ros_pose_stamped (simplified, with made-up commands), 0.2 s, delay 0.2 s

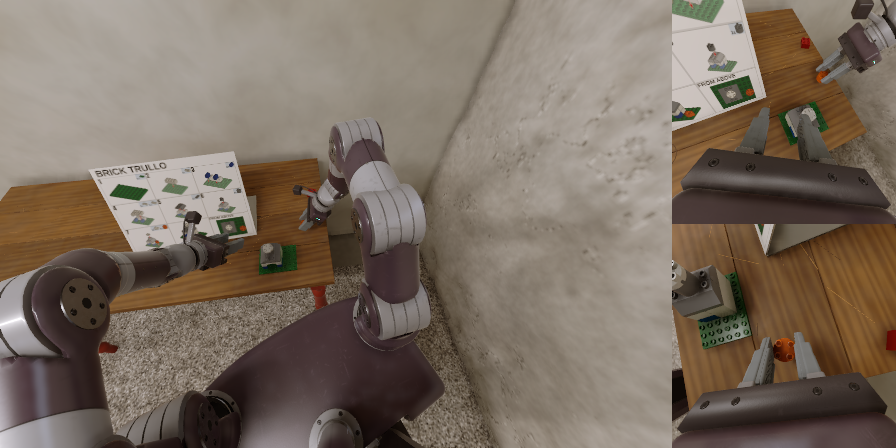R 484 -192 56, 26 46 -85, 87 -49 0, 30. L 452 36 178, 43 -57 -69, -80 -60 0, 40. Base. Camera 2 -37 789, 48 -28 -83, -51 -86 0
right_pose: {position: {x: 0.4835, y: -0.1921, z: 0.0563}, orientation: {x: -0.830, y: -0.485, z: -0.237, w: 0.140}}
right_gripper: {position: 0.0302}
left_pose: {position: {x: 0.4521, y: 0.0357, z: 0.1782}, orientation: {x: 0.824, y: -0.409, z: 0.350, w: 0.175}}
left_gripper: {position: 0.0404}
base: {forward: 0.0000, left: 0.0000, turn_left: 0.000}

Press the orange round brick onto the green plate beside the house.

right_pose: {position: {x: 0.4290, y: -0.1306, z: 0.0750}, orientation: {x: -0.769, y: -0.578, z: -0.219, w: 0.163}}
right_gripper: {position: 0.0000}
left_pose: {position: {x: 0.4520, y: 0.0358, z: 0.1783}, orientation: {x: 0.824, y: -0.409, z: 0.350, w: 0.175}}
base: {forward: 0.0002, left: 0.0002, turn_left: 0.000}
